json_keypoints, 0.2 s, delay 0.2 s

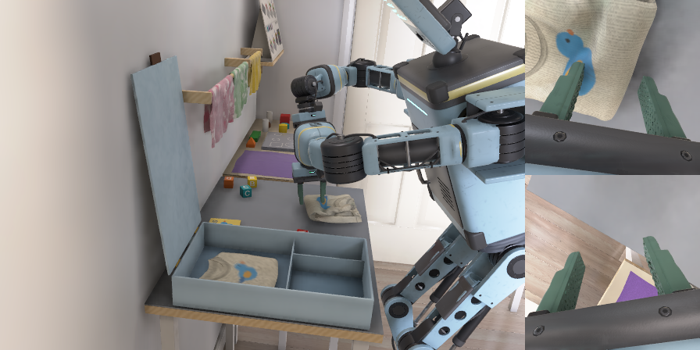R 387 -302 139, -19 28 -94, 83 55 -1, 59. L 405 -88 41, -11 -9 -99, 99 5 -11, 55. Base. Camera 573 1206 648, -1 -92 -38, -100 0 4
{"right": {"points": [409.8, -335.3, 252.2, 353.5, -323.5, 139.7, 419.7, -279.5, 139.2]}, "left": {"points": [417.4, -77.6, 160.0, 441.8, -86.5, 37.1, 367.6, -90.5, 45.4]}, "base": [0.0, 0.0, 0.000]}

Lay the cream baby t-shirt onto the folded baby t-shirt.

{"left": {"points": [417.5, -77.6, 142.9, 441.9, -86.3, 19.9, 367.8, -90.8, 28.2]}, "base": [-0.1, 0.2, 0.000]}
